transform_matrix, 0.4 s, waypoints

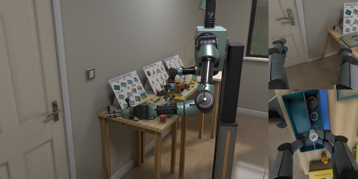R 314 -314 958, 10 10 -99, 88 -47 4, 13, tips 0 -16 145, 12 14 146, -12 13 147. L 560 312 1082, 75 -58 -32, -62 -78 -4, 126, tips 0 75 145, 12 -74 147, -12 -74 147. Base. Camera 161 1643 1661, 21 -93 -30, -98 -22 -1
right matrix: 0.457 0.884 0.100 0.314 0.879 -0.466 0.098 -0.314 0.133 0.043 -0.990 0.958; gripper: 0.013; thumb: 0.000 -0.016 0.145; index: 0.012 0.014 0.146; middle: -0.012 0.013 0.147
left matrix: 0.229 -0.619 0.751 0.560 -0.227 -0.784 -0.578 0.312 0.947 -0.038 -0.320 1.082; gripper: 0.126; thumb: 0.000 0.075 0.145; index: 0.012 -0.074 0.147; middle: -0.012 -0.074 0.147
base: 0.000 0.000 0.000

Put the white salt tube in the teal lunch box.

right matrix: 0.828 0.531 0.183 0.329 0.534 -0.845 0.034 -0.293 0.173 0.069 -0.983 0.961; gripper: 0.000; thumb: 0.000 -0.006 0.141; index: 0.012 0.007 0.144; middle: -0.012 0.003 0.144
left matrix: 0.228 -0.619 0.751 0.559 -0.227 -0.784 -0.578 0.312 0.947 -0.038 -0.319 1.082
base: 0.000 -0.001 0.000
